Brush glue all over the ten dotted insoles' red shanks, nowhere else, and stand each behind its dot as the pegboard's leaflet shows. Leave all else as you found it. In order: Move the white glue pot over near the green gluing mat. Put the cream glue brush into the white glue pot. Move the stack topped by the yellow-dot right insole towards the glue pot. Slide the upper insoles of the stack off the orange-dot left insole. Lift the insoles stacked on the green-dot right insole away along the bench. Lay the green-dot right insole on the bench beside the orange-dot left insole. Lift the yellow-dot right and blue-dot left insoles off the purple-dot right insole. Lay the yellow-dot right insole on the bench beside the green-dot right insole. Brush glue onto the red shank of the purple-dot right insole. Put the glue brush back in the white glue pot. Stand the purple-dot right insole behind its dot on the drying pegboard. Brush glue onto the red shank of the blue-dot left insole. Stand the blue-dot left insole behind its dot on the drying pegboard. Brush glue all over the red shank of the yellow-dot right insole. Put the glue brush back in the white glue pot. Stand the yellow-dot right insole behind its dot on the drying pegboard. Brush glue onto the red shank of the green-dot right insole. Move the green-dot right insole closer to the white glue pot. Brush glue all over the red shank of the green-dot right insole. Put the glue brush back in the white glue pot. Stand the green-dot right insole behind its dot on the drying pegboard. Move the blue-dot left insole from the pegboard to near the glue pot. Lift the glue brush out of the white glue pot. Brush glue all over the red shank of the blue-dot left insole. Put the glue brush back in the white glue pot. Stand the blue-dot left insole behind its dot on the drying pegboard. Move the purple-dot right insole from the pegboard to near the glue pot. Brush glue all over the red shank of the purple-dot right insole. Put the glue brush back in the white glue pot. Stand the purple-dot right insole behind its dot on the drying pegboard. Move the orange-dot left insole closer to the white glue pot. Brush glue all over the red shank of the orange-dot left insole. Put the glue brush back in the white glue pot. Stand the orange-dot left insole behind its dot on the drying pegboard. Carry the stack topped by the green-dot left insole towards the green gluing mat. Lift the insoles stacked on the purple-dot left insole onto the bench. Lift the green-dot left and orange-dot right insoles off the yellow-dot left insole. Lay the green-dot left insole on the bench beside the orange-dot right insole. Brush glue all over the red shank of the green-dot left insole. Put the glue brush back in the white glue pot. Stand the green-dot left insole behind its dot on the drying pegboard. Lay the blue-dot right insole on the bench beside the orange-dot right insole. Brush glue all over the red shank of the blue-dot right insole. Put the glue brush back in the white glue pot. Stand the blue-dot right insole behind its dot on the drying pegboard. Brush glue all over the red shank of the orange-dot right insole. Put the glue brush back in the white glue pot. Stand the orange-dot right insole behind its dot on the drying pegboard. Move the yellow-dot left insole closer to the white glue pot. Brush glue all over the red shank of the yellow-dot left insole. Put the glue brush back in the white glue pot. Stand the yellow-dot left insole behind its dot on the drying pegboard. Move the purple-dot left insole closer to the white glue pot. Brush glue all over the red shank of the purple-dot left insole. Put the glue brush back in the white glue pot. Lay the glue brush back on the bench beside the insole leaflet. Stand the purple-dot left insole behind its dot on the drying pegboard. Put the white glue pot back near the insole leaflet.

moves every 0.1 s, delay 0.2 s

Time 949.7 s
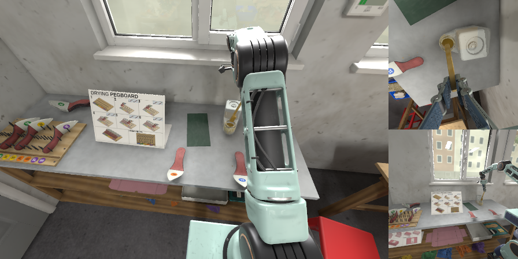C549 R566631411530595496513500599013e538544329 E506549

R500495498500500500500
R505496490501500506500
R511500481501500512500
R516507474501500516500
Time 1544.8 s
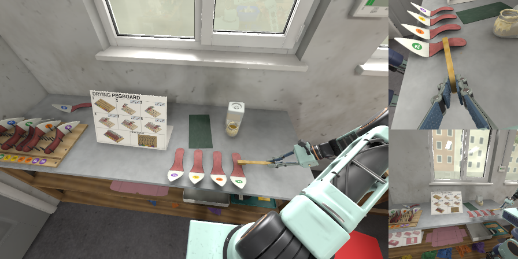C549 R602685351427568510506492599013e613569306 E506549

R497498500
R478496502
R468498504500500499500
R469501503
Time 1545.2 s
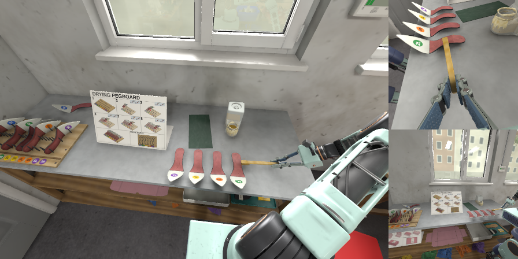C549 R607685350427568510506492599013e614571305 E506549

R483502501
R498502500500500500500
R512501499
R519501498
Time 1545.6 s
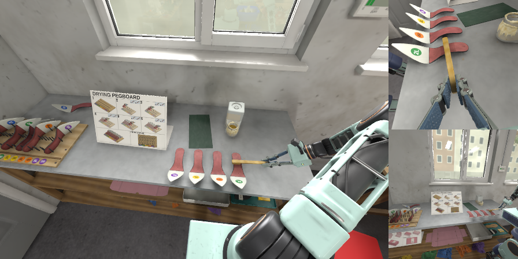C549 R596684351428569510506492599013e611565307 E506549

R521500498
R521500498500501499500
R519500500
R515500499501500499500
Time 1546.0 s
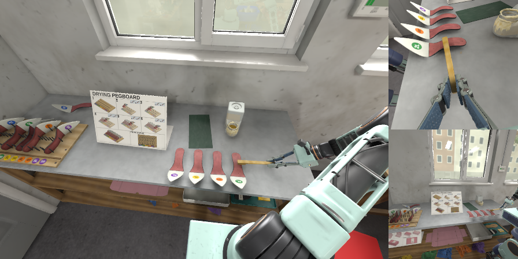C549 R603685351428569510506492599013e612568306 E506549

R502500486510500499500
R490499473518500498500
R490497478514500499500
hold
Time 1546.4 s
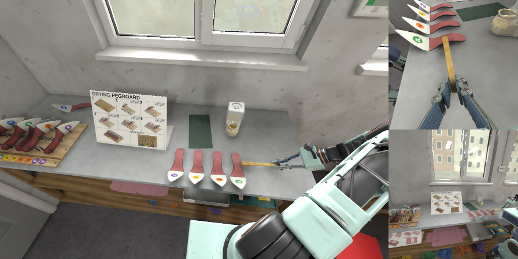C549 R607685347429569517507482598013e615568302 E506549

hold
hold
R500500499
hold
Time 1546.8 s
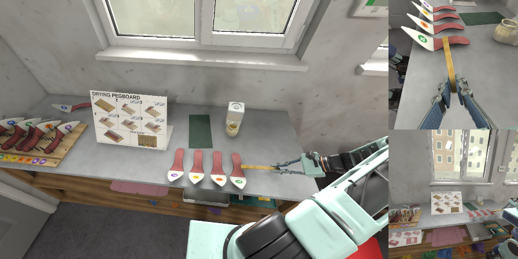C549 R605684343429567523506474596013e618564295 E506549

R497503494497500500500
R490507484493500500500
R479509484493499500500
R467505493
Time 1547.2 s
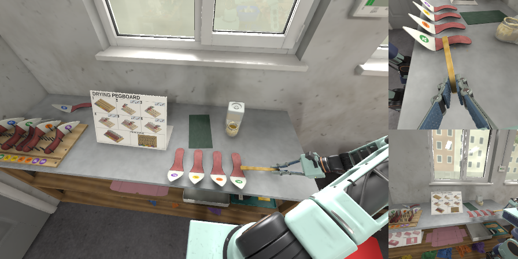C549 R604685341430568520506477597013e617564295 E506549

R470503500
R487502501499500500500
R507501500
R520501499500500500500
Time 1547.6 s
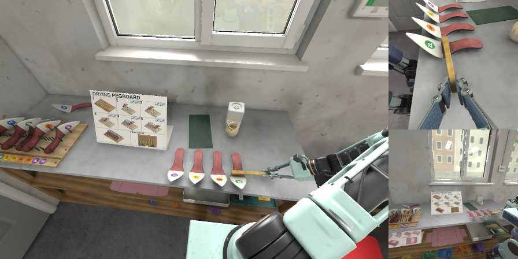C549 R593688338430569517505482598013e615560298 E506549

R526500497
R528500497
R527500498500500499500
R524501498
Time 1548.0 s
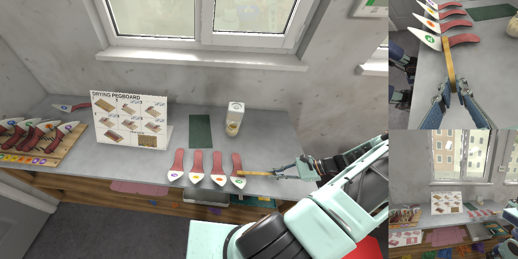C549 R602688338430569516505482598013e616563297 E506549

R508499499
R482497502
R464496504
R458499504e492484502
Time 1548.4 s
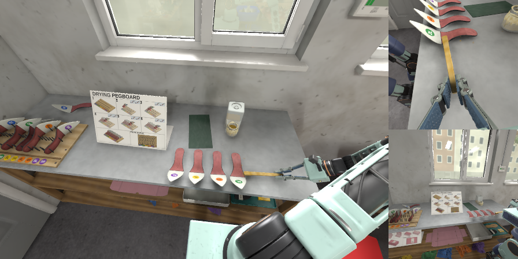C549 R609688337430569516505482598013e618566296 E506549

R469502502
R488503501500501500500
R506502500
R520500498500500500500
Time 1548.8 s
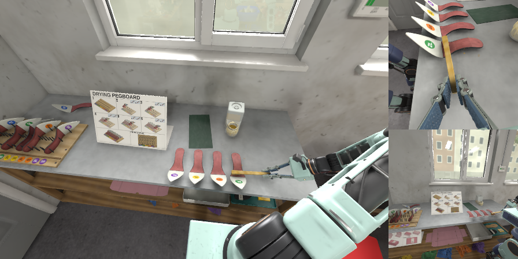C549 R593688338431570516505482598013e615560297 E506549

R528500497
R529500497500500499500
R526500498
R524500498
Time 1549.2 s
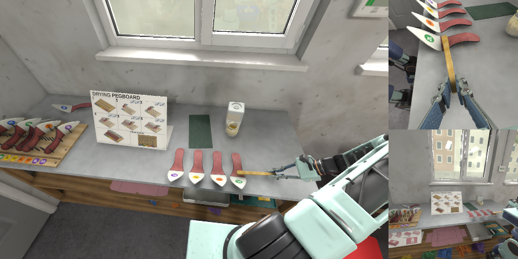C549 R602688337431570517506482598013e616562296 E506549

R509499499
R482497501
R463497504
R458499504
